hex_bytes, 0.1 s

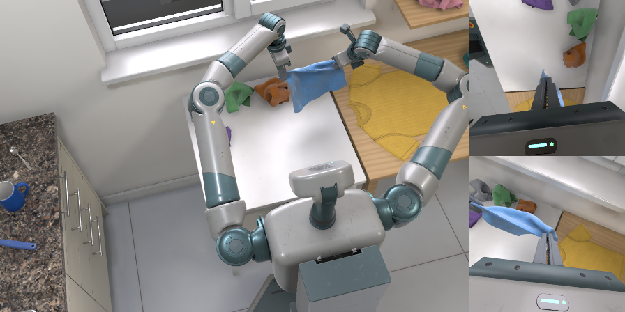R 254 1457 1258, -24 86 44, 88 0 47, 4. L 56 1455 1219, 13 99 3, -30 1 95, 3. Base. Camera 2536, -7 85 52, 100 8 0

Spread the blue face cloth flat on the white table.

820811846800800800F848008418267F37FF7F6F8E800800800
